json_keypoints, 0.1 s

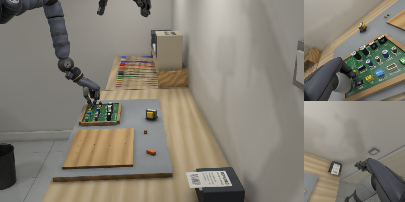R 592 13 527, 0 0 -100, 100 0 0, 96, tips 15 -12 123, 21 106 124, 4 106 125, -13 107 122, -28 104 102. L 211 562 55, 0 0 -100, -91 -41 0, 0, tips 12 -42 123, 17 -51 125, 6 -45 66, -10 -42 59, -22 -41 54. Camera 879 -752 585, -26 91 -34, 96 27 -2
{"right": {"points": [592.3, 13.6, 647.4, 534.1, 13.4, 527.5, 650.1, 13.5, 527.3], "thumb": [15.0, -12.0, 123.1], "index": [21.1, 105.6, 124.2], "middle": [4.0, 106.3, 125.3], "ring": [-12.5, 106.7, 121.6], "little": [-28.1, 104.4, 102.2]}, "left": {"points": [211.2, 562.7, 174.9, 202.1, 558.3, 54.9, 220.3, 566.5, 54.9], "thumb": [12.2, -42.1, 123.4], "index": [16.6, -51.1, 125.3], "middle": [6.0, -44.6, 66.2], "ring": [-10.0, -41.8, 59.5], "little": [-21.6, -41.0, 53.7]}}

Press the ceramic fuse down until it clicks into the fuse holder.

{"right": {"points": [591.5, 12.6, 648.0, 533.4, 12.6, 528.1, 649.4, 12.6, 528.0]}, "left": {"points": [210.0, 561.9, 189.1, 200.0, 557.2, 69.1, 220.6, 566.5, 69.1], "thumb": [15.0, -31.5, 123.9], "index": [15.6, -61.7, 125.3], "middle": [6.0, -44.0, 71.9], "ring": [-10.0, -40.3, 62.5], "little": [-21.0, -40.4, 57.3]}}
